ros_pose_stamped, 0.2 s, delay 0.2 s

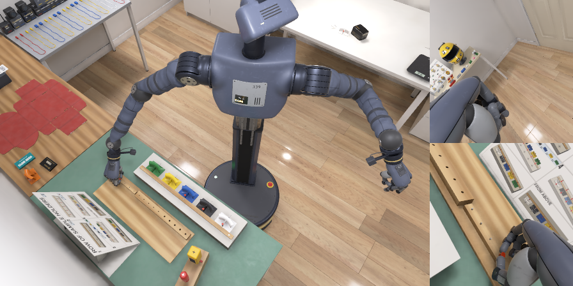R 289 -619 17, 0 0 -100, 100 -2 0, 0, tips 18 35 106, 19 56 107, 6 43 72, -10 40 64, -21 39 58. L 301 566 343, 1 0 -100, -75 -67 0, 0, tips 21 -44 80, 18 -47 124, 6 -44 74, -10 -40 66, -22 -38 60. Base. Camera 897 37 1444, -53 -12 -84, -17 98 -3
right_pose: {position: {x: 0.2889, y: -0.6192, z: 0.0167}, orientation: {x: 0.713, y: 0.701, z: 0.001, w: 0.001}}
right_gripper: {position: 0.0000}
right_thumb: {thumb_x: 0.0177, thumb_y: 0.0347, thumb_z: 0.1059}
right_index: {index_x: 0.0187, index_y: 0.0563, index_z: 0.1071}
right_middle: {middle_x: 0.0060, middle_y: 0.0433, middle_z: 0.0722}
right_ring: {ring_x: -0.0096, ring_y: 0.0402, ring_z: 0.0637}
right_little: {little_x: -0.0214, little_y: 0.0391, little_z: 0.0578}
left_pose: {position: {x: 0.3014, y: 0.5655, z: 0.3433}, orientation: {x: -0.913, y: 0.409, z: -0.002, w: 0.001}}
left_gripper: {position: 0.0000}
left_thumb: {thumb_x: 0.0208, thumb_y: -0.0441, thumb_z: 0.0803}
left_index: {index_x: 0.0176, index_y: -0.0468, index_z: 0.1242}
left_middle: {middle_x: 0.0061, middle_y: -0.0436, middle_z: 0.0745}
left_ring: {ring_x: -0.0095, ring_y: -0.0404, ring_z: 0.0663}
left_little: {little_x: -0.0224, little_y: -0.0385, little_z: 0.0598}
base: {forward: 0.0000, left: 0.0000, turn_left: 0.000}

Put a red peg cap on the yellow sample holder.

right_pose: {position: {x: 0.2893, y: -0.6201, z: 0.0289}, orientation: {x: 0.713, y: 0.701, z: 0.001, w: 0.001}}
right_thumb: {thumb_x: 0.0177, thumb_y: 0.0377, thumb_z: 0.1050}
right_index: {index_x: 0.0188, index_y: 0.0541, index_z: 0.1072}
right_middle: {middle_x: 0.0061, middle_y: 0.0443, middle_z: 0.0686}
right_ring: {ring_x: -0.0096, ring_y: 0.0412, ring_z: 0.0617}
right_little: {little_x: -0.0204, little_y: 0.0400, little_z: 0.0558}
left_pose: {position: {x: 0.3013, y: 0.5656, z: 0.3433}, orientation: {x: -0.913, y: 0.409, z: -0.002, w: 0.001}}
left_thumb: {thumb_x: 0.0216, thumb_y: -0.0444, thumb_z: 0.0804}
left_index: {index_x: 0.0169, index_y: -0.0486, index_z: 0.1252}
left_middle: {middle_x: 0.0060, middle_y: -0.0432, middle_z: 0.0740}
left_ring: {ring_x: -0.0097, ring_y: -0.0398, ring_z: 0.0667}
left_little: {little_x: -0.0225, little_y: -0.0389, little_z: 0.0603}
base: {forward: 0.0000, left: -0.0001, turn_left: 0.000}
